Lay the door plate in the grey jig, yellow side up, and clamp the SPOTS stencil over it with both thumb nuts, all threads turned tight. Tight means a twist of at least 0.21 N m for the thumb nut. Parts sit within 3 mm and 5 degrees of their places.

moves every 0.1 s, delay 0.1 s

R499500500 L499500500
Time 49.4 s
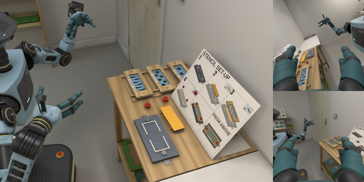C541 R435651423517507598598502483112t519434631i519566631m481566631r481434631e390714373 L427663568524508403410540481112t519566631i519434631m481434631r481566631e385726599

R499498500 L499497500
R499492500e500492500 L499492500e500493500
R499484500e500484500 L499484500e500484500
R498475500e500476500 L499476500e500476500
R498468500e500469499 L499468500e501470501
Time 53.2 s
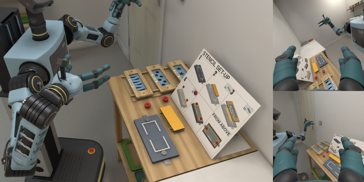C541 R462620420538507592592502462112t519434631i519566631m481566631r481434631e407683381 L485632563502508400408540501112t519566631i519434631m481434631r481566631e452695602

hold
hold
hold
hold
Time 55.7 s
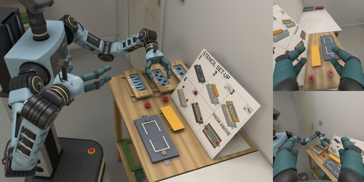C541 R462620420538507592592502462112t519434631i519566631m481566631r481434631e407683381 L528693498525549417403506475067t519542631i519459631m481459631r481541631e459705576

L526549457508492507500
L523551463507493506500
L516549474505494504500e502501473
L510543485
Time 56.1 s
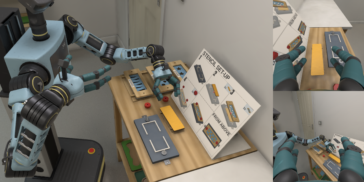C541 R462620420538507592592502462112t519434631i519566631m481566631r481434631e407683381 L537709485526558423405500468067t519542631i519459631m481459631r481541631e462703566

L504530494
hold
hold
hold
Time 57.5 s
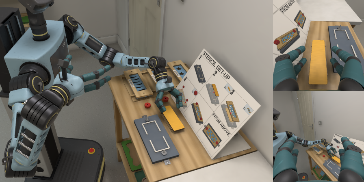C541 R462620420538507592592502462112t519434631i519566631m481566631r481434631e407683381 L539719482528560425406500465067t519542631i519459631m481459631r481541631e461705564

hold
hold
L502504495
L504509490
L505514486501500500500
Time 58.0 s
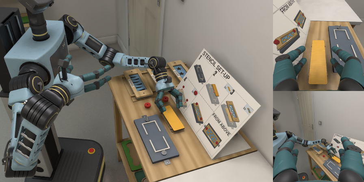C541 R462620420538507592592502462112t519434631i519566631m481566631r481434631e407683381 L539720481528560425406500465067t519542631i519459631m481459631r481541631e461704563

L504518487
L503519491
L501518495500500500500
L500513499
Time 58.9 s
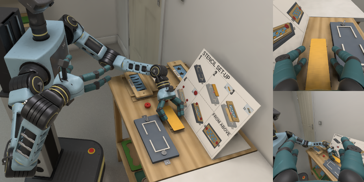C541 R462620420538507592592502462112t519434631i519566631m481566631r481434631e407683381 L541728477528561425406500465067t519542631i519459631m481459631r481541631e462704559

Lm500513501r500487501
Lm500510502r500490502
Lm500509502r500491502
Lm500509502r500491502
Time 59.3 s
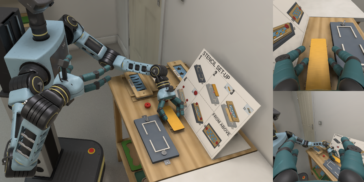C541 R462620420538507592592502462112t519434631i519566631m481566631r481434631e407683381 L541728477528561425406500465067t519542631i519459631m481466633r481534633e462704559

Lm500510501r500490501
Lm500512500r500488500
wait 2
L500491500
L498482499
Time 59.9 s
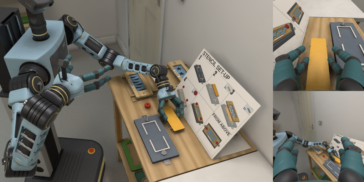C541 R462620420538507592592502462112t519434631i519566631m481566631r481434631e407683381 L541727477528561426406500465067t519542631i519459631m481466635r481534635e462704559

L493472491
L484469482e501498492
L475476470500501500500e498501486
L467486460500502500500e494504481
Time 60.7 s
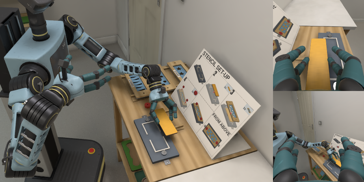C541 R462620420538507592592502462112t519434631i519566631m481566631r481434631e407683381 L527718459526561425406500467067t519542631i519459631m481466635r481534635e460705551

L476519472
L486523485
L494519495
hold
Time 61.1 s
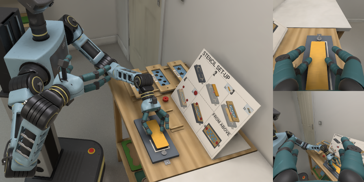C541 R462620420538507592592502462112t519434631i519566631m481566631r481434631e407683381 L520724450525561425405500468067t519542631i519459631m481476634r481524634e457707548

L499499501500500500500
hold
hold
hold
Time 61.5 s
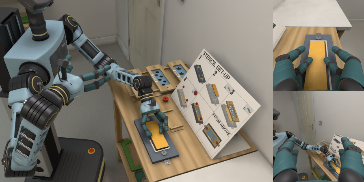C541 R462620420538507592592502462112t519434631i519566631m481566631r481434631e407683381 L520724450526560425405500468067t519542631i519459631m481476634r481523634e457707548

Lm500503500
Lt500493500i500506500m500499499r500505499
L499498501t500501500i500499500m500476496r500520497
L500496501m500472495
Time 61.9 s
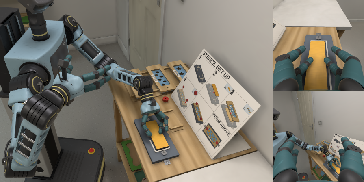C541 R462620420538507592592502462112t519434631i519566631m481566631r481434631e407683381 L520724450526560425405500468061t519538631i519461631m481473633r481528633e457707548

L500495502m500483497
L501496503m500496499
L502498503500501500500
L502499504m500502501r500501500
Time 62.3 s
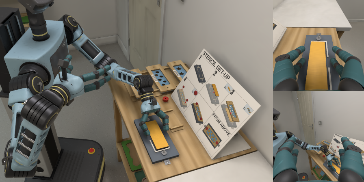C541 R462620420538507592592502462112t519434631i519566631m481566631r481434631e407683381 L521723450525560424405500468068t519542631i519458631m481456630r481542631e457707548

L502501503
L501502503
L500503502
L499505501
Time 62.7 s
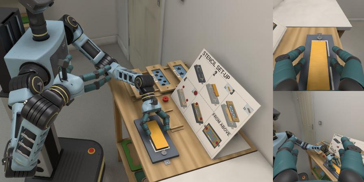C541 R462620420538507592592502462112t519434631i519566631m481566631r481434631e407683381 L521723451525560424405500469068t519542631i519458631m481457631r481543631e458706548

L499506501
L499506501
L499505501
L499504501
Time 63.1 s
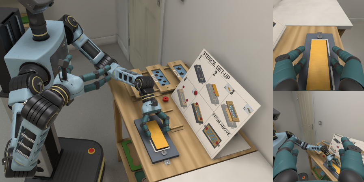C541 R462620420538507592592502462112t519434631i519566631m481566631r481434631e407683381 L521725451525560424405500469068t519542631i519458631m481457631r481543631e457707548

hold
hold
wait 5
Lm500511500r500489500
Lm500513501r500487501
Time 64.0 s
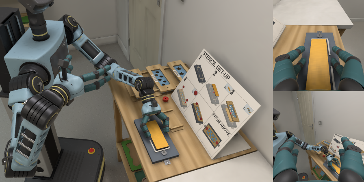C541 R462620420538507592592502462112t519434631i519566631m481566631r481434631e407683381 L521726451525560424405500469068t519542631i519458631m481458631r481542631e457707548

Lm500510502r500490502
Lm500509502r500491502
Lm500509502r500492502
Lm500510501r500491502
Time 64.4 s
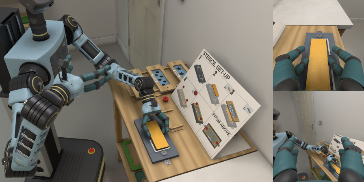C541 R462620420538507592592502462112t519434631i519566631m481566631r481434631e407683381 L521726451525560424405500469068t519542631i519458631m481466633r481534633e457707548

Lm500512500r500489500
Lr500490500
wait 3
L498500500
L497500500
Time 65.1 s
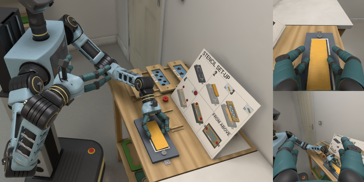C541 R462620420538507592592502462112t519434631i519566631m481566631r481434631e407683381 L521726451525560424405500469068t519542631i519458631m481468635r481532635e457707548

L496501499
hold
L497501499
L497501500
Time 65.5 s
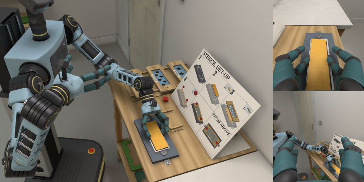C541 R462620420538507592592502462112t519434631i519566631m481566631r481434631e407683381 L521726450525560424405500469068t519542631i519458631m481467635r481532635e457707548

hold
hold
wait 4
L498500500499499500500
hold
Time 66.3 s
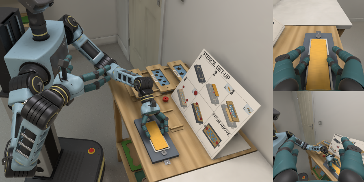C541 R462620420538507592592502462112t519434631i519566631m481566631r481434631e407683381 L520726450525560424405500469068t519542631i519458631m481467635r481531635e457707549

L498501501
L498501501500499500500
hold
hold
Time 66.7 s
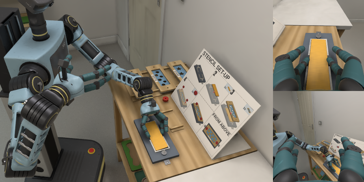C541 R462620420538507592592502462112t519434631i519566631m481566631r481434631e407683381 L520726450526560424405499467068t519542631i519458631m481467635r481531635e456708549

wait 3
Lm500506500r500496500
L498500501m500501500r500501500
Lt500502500i500498500m500498500r500502500
Lt500505500i500495500m500496499r500505499
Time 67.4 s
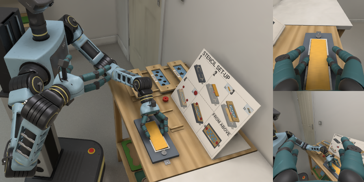C541 R462620420538507592592502462112t519434631i519566631m481566631r481434631e407683381 L520726450526560424405499467068t519542631i519458631m481465635r481532635e456708549

L499498501t500508500i500492500m500490497r500510497
L499496501t500503500i500497500m500486496r500516496
Lt500497500i500502500m500492497r500510497
Lt500494500i500505500m500499498r500504498
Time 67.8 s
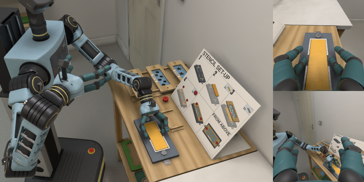C541 R462620420538507592592502462112t519434631i519566631m481566631r481434631e407683381 L519726450526560424405499467080t519548631i519452631m481455632r481544633e456708549

Lm500503499r500498499
hold
Lm500502500r500498500
hold
L500492502t500513500i500488500m500488500r500512500
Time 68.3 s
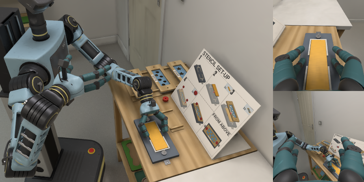C541 R462620420538507592592502462112t519434631i519566631m481566631r481434631e407683381 L520725450526560424406499467070t519543631i519457631m481457631r481543631e456708549

L500481503t500518500i500482500m500482500r500518500
L501473515e504498506
L502471533
L504476551499500499500
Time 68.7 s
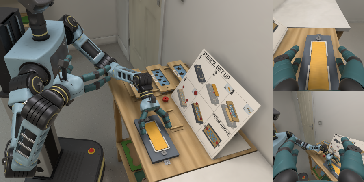C541 R462620420538507592592502462112t519434631i519566631m481566631r481434631e407683381 L520719454526560424406499467104t519560631i519440631m481440631r481560631e457707551

L506484565
L507491572e493508547
L507495574e490507548
L506496575499501500500e488505547
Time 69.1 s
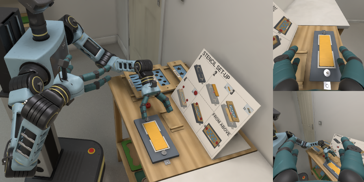C541 R462620420538507592592502462112t519434631i519566631m481566631r481434631e407683381 L522714475527559424406500467105t519561631i519439631m481439631r481561631e455710566

L506496575e487502547
L507496575e486499545
L507497575499500500500e485497543
L507497575e485495541
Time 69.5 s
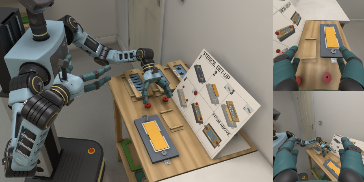C541 R462620420538507592592502462112t519434631i519566631m481566631r481434631e407683381 L524713499527558423406500467105t519561631i519439631m481439631r481561631e451710581

L507497576e485493539
L507497576e485492536
L507496576499500499500e486490533
L507496575e487489530
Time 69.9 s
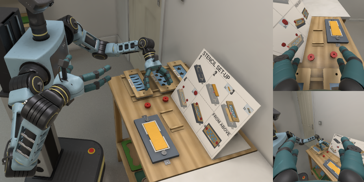C541 R462620420538507592592502462112t519434631i519566631m481566631r481434631e407683381 L527712522527557423406500467106t519561631i519439631m481439631r481561631e446708593

L507496575e489488528
L507498575e491488525
L506500575499501500500e493488522
L506507566e494490516
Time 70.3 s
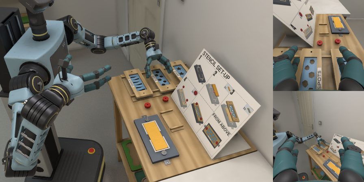C541 R462620420538507592592502462112t519434631i519566631m481566631r481434631e407683381 L529711546527556422406500467106t519561631i519439631m481439631r481561631e442705601

L504516551
L502519533
hold
hold
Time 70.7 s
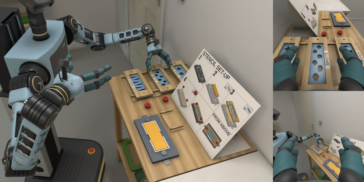C541 R462620420538507592592502462112t519434631i519566631m481566631r481434631e407683381 L530716559527555421405500468105t519561631i519439631m481439631r481561631e441703604

hold
hold
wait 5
L502504494
L504510488500499500500
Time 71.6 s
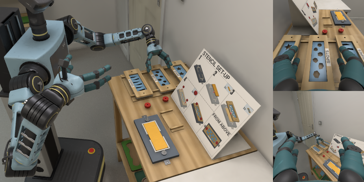C541 R462620420538507592592502462112t519434631i519566631m481566631r481434631e407683381 L530717560527556421405500468105t519561631i519439631m481439631r481561631e441703604

L506515483
L505519483
L504520488
L501520493
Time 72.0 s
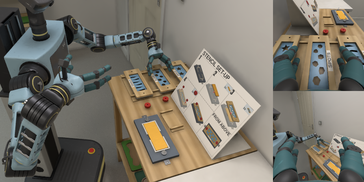C541 R462620420538507592592502462112t519434631i519566631m481566631r481434631e407683381 L532721555527556422406500467105t519561631i519439631m481439631r481561631e442705601

L500515498
L499508499
hold
hold
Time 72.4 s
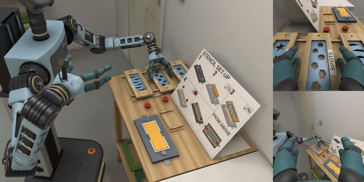C541 R462620420538507592592502462112t519434631i519566631m481566631r481434631e407683381 L532726553527556422406500467105t519561631i519439631m481439631r481561631e441706600

hold
Lm500504500r500496500
Lm500513503r500487503
Lm500518503r500482503
Lm500518503r500482503
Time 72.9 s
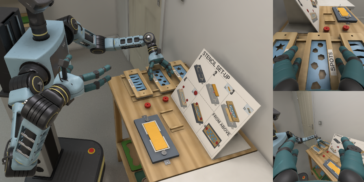C541 R462620420538507592592502462112t519434631i519566631m481566631r481434631e407683381 L532726553527556422406500467105t519561631i519439631m481448633r481553633e441706600

Lm500518502r500482502
Lm500518502r500482502
Lm500518501r500482501
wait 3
L499489500
L497478499
L485469496
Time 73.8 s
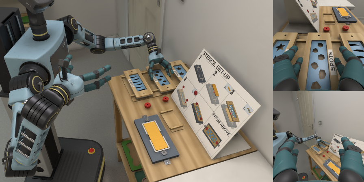C541 R462620420538507592592502462112t519434631i519566631m481566631r481434631e407683381 L532724553528556422406500467105t519561631i519439631m481449634r481552633e442705600

L470468490e481502511
L456476480
L450486468
L458494453
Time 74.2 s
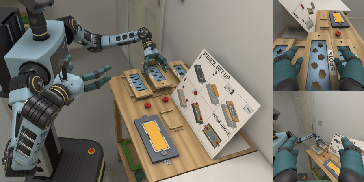C541 R462620420538507592592502462112t519434631i519566631m481566631r481434631e407683381 L521716548528556422406500466105t519561631i519439631m481449634r481552633e434707604

L472498442
L486499433499501500500e508513479
L495499430e518513471
L500498428e524513466
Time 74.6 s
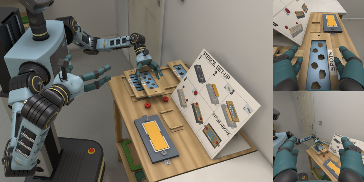C541 R462620420538507592592502462112t519434631i519566631m481566631r481434631e407683381 L515716528528556422406500467106t519561631i519439631m481449634r481552633e433710599

L502498428e526510463
L503498428e527509460
L503498428e526506457
L504499428e525505454
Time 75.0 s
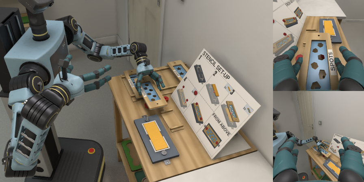C541 R462620420538507592592502462112t519434631i519566631m481566631r481434631e407683381 L516716505527556422406500467106t519561631i519439631m481449634r481552633e442713587

L503498428e524502452
L503498428e522499450
L503498428e521496449
L503498428e519493448
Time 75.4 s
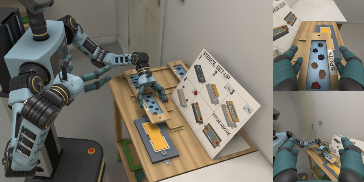C541 R462620420538507592592502462112t519434631i519566631m481566631r481434631e407683381 L518716482527556422406500467106t519561631i519439631m481449634r481552633e450714572

L503499429e517491447
L503498430e515487447
L502500433e513485449
L501507447e507488460
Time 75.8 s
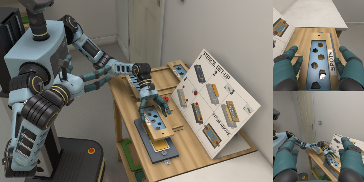C541 R462620420538507592592502462112t519434631i519566631m481566631r481434631e407683381 L520716459527556422406499467106t519561631i519439631m481449634r481552633e455710555

L500515463500500499500e502493472
L500514481
hold
L499503498
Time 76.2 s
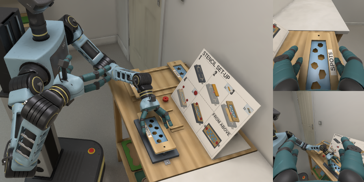C541 R462620420538507592592502462112t519434631i519566631m481566631r481434631e407683381 L520720450527556422406500467106t519561631i519439631m481449634r481552633e455708548

hold
hold
L499499501
hold
hold
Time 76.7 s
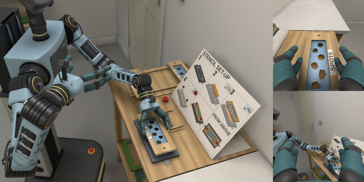C541 R462620420538507592592502462112t519434631i519566631m481566631r481434631e407683381 L520720450527556422406500467106t519561631i519439631m481449634r481552633e455708548

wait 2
L500500501499501499500
L500501501
L500502502
L499503502
L499505502
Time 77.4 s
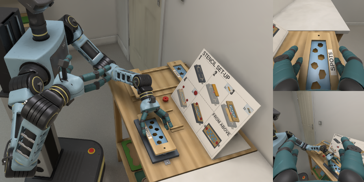C541 R462620420538507592592502462112t519434631i519566631m481566631r481434631e407683381 L520721450527555421405501468106t519561631i519439631m481449634r481552633e455709549

L499506501
L499507501
L499507501
L499507501
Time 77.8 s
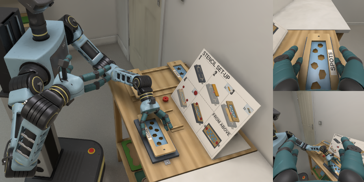C541 R462620420538507592592502462112t519434631i519566631m481566631r481434631e407683381 L520723450527555421405501468106t519561631i519439631m481449634r481552633e455709549

L499506501
L499505501
hold
hold
